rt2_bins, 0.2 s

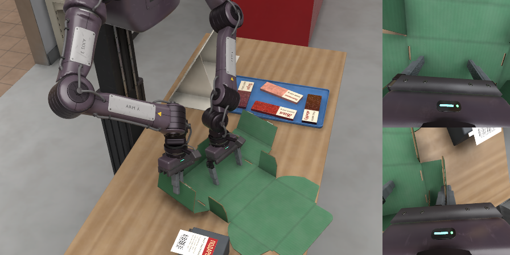R 342 -302 96, 15 -28 -95, -21 -95 25, 2. L 407 -98 17, 25 -6 -97, -23 -97 0, 110. Base. Camera 908 -1052 1168, -42 62 -66, 85 52 -5

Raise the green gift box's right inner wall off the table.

0 131 140 142 133 127 128 254 128 128 128 128 128 128 0 128 128 128
